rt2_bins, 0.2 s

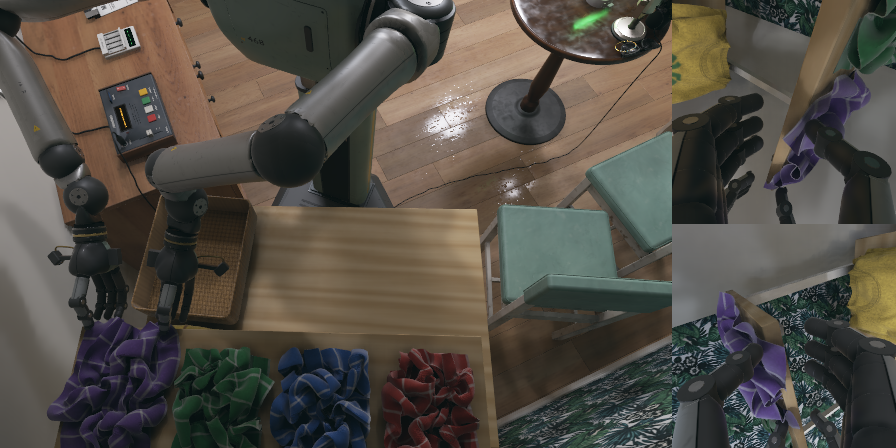R 705 -168 1113, 81 37 -46, -48 -6 -88, 38, tips 0 -29 145, 23 27 146, 0 27 147, -23 27 146. L 659 -37 1113, 85 10 -52, 47 33 82, 38, tips 0 29 145, 23 -27 146, 0 -27 146, -23 -27 147. Base. Camera 685 349 2008, -34 -16 -93, -38 93 -3

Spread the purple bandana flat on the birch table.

0 134 131 131 128 128 128 196 128 129 128 128 127 128 128 127 128 128 127 128 134 130 132 128 128 128 195 128 127 128 128 129 128 128 129 128 128 130 128 128 128 128
